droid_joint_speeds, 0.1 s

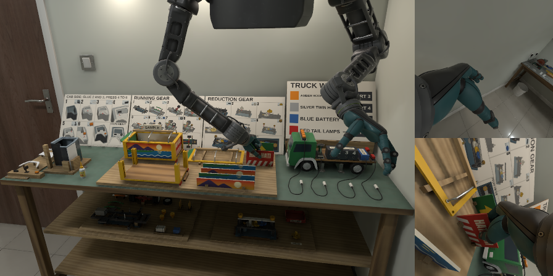R joints 20 16 -125 76 -92 38 22, -128 -29 66, -29 55 -78, -92 -40 6, 0, tips 15 41 124, 23 54 125, 6 55 125, -10 41 64. L joints -49 18 4 130 -34 -53 138, 323 398 325, 74 -8 -67, -1 -99 12, 96, tips 15 12 123, 21 -106 124, 4 -106 125, -13 -107 122. Torso joints 696. Base. Camera 1062 425 642, -80 -49 -36, -51 86 -3

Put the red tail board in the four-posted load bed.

[0.15, 0.10, -0.08, 0.35, -0.18, -0.02, 0.31, 1.00, 0.000, 0.000, 0.000, 0.000, 0.000, 0.000, 0.000, 0.000, 0.000, 0.000, 0.000, 0.000, 0.00, 0.00, 0.00, 0.00, 0.00, 0.00, 0.00, 0.00, 0.000, 0.000, 0.000, 0.000, 0.000, 0.000, 0.000, 0.000, 0.000, 0.000, 0.000, 0.000, 0.000, 0.000, 0.000, 0.00]
